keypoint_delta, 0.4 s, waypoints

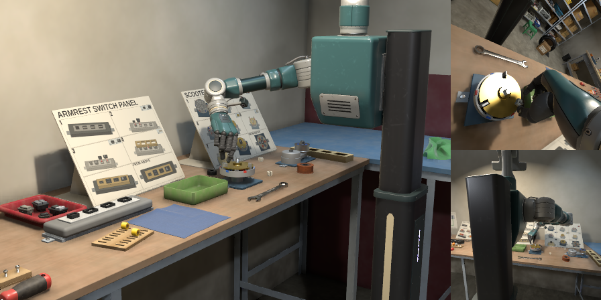R 4 424 1901, -11 99 -6, 42 0 -91, 15, tips 15 26 124, 15 68 125, 7 45 70, -10 41 64, -22 39 57. Base. Camera 515, 0 21 98, 100 0 0

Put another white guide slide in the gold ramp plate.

R540476527520501519493501504t500500500i500500500m500500503r500500502l501499503 B500500500
